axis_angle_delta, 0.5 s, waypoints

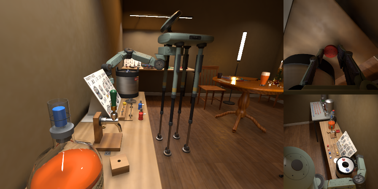R 735 93 22, -15 -8 -99, 47 -88 0, 41. Base. Camera 720 1392 403, -20 -93 -29, -98 21 3

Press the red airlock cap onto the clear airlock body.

position: 1.4 0.0 4.6; rotation: 0.26 -0.31 0.91 7.1; gripper: 3.3
base: 0.0 0.0 0.0
